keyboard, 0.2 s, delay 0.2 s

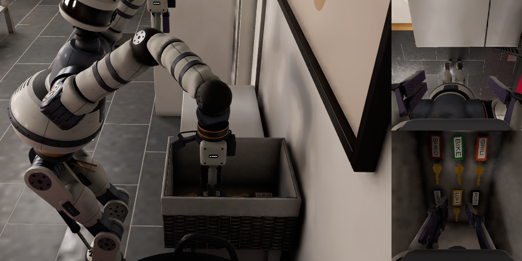R 36 648 750, 0 100 0, 1 0 -100, 39. L -99 477 1179, 0 100 0, -2 0 -100, 120. Camera 725, 0 55 83, 100 0 0

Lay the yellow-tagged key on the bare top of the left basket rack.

R> f6
